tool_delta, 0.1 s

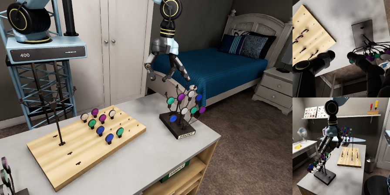R 87 303 708, -5 100 -6, 99 5 11, 29, tips 0 -28 176, 30 125 157, 0 25 178, -30 125 157. Base. Camera 573, 5 51 86, 100 -9 0

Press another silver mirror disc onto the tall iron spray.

R502454518500498518479t500507498i500497502m500491497r500497503 B500500500
